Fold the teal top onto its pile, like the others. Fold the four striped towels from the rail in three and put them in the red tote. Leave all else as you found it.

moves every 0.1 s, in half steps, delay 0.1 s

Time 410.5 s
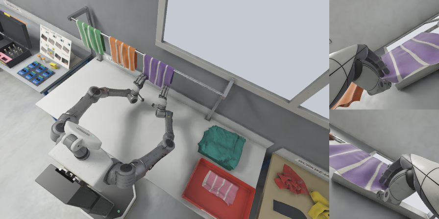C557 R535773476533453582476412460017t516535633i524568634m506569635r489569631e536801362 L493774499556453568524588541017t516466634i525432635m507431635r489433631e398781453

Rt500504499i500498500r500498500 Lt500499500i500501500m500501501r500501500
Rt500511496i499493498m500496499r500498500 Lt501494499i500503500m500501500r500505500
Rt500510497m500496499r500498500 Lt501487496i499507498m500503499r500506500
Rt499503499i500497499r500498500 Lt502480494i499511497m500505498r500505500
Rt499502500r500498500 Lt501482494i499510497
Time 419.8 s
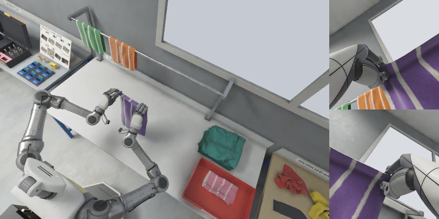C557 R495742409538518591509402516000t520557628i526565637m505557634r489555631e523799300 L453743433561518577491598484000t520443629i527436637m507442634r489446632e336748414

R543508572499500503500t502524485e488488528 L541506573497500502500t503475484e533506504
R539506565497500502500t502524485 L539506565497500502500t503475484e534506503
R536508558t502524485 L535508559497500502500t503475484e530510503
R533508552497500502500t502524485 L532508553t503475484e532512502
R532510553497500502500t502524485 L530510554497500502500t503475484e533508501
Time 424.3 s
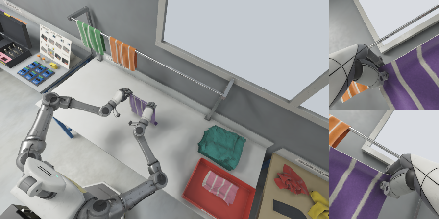C557 R507775429531552580526415545000t520557629i526565637m505557634r489554631e521800302 L465775454555552565473585455000t520443629i527436637m507442634r489446632e344754415

R472542452490500506500t502524485e503520473 L473542451491500508500t503475484
R472542452490500506500t502524485e501520474 L473542454491500508500t503475484
R473540454490500506500t502524485 L473542454490500506500t503475484
R474544455490500506500t502524485 L474544455490500506500t503475484
R475544457490500506500t502524485 L475546457490500506500t503475484
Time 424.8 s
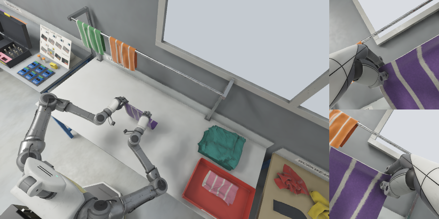C557 R499787416528560575531421553000t520557629i526565637m505557634r489554631e522806294 L458787441552561560468579447000t520443629i527436637m507442634r489446632e339757414

R476546456490500506500t502524485 L476546456490500506500t503475484e495520499
R476546456490500506500t502524485 L475546454490500506500t502475484e495518499
R475546454490502506500t502524485e498518478 L475546454490500506500t502475484e495516499
R474548455487502505500t502524485 L474548455488500507500t502475484e496520498
R473550454487500505500t502524485 L473550454488500507500t502475484e496520498
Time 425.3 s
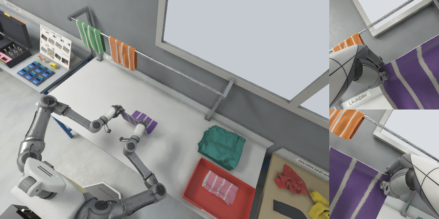C557 R492800405524568569536428559000t520558629i526565637m505557634r489554631e521813287 L451800429549569554465572440000t520443629i527436637m507442634r489446632e336762414

R473552454488500507500t502524485m501490495 L473552454489500509500t502475484
R473554451486500508500t502524485 L473554451489500509500t502475484
R474554452486500508500t502524485m500490495 L473554451486500508500t502475484
R473554454486500508500t502524485i494470486r500499500 L473556454486500508500t502475484e495528496
R474556455486500508500t502524485 L474556455486500508500t502475484e500526496
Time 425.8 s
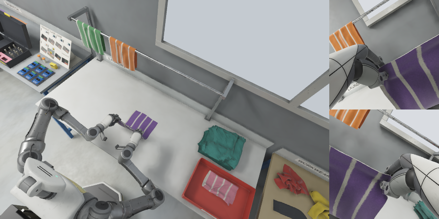C557 R485815392519577561540437567000t520558629i526565637m506557634r489554631e518819279 L444815417544578546460562433000t520443629i527436637m507442634r489446632e334769413

R475554457488500507500t502524485 L475554457488500507500t502475484e497528495
R476552459488500507500t502524485 L477552460488500507500t502475484e497528495
R478550462488500507500t502524485 L478552462488500507500t502475484e499528494
R480550466488500507500t502524485 L479550464488500507500t502475484e499526494
R481550467488500507500t502524485 L480550466489500509500t502475484e499526494
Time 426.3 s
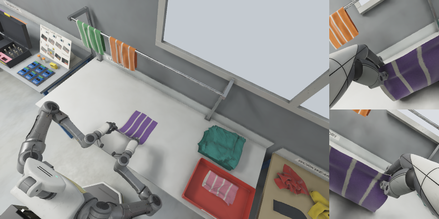C557 R478830381514585552544448573000t520558629i526565637m506557634r489554631e514826271 L437830406538585536456551426000t520443629i526436637m507442634r489446632e333777411

R482552466486500508500t502524485 L481550467487500510500t502475484e499526494
R482552466486500508500t502524485 L482552469486500508500t502475484e499524494
R482552469488500507500t502524485 L483552471486500508500t502475484e496524493
R483550471488500507500t502524485 L483550471488500507500t502475484e498524492
R485544474488500507500t502524485 L484544472490500506500t502475484e499520494
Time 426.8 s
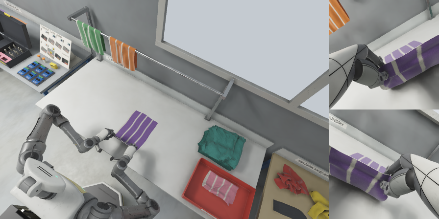C557 R473845372508591542547460579000t520558629i526565637m506557634r489554631e511830264 L432845397532591526453539421000t520443629i526436637m507442634r489446632e333784409

R486538476490500506500t502524485 L486538476490500506500t502475484e499518494
R491524485t502524485 L491524485t502475484e500512496
Rt502524485 Lt502475484
R501500497498500501500t502524484 Lt502475484
R501498497t502524484 Lt502475484
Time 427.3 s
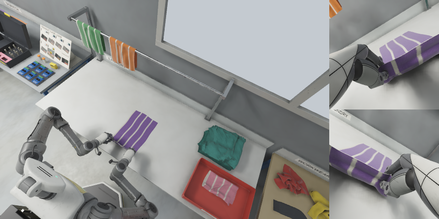C557 R470853367504593536548467581000t520558629i526565637m506557634r489554631e509832261 L429853392528594520452532419000t520443629i526436637m507442634r489446632e332788408

Rt502524485 Lt502475484
Rt502524485 Lt502475484
Rt502524485 Lt502475484
Rt502524485 Lt502475484
R500500500t502524485 Lt502475484
Rt502524484 Lt502475484
Rt502524484 Lt502475484
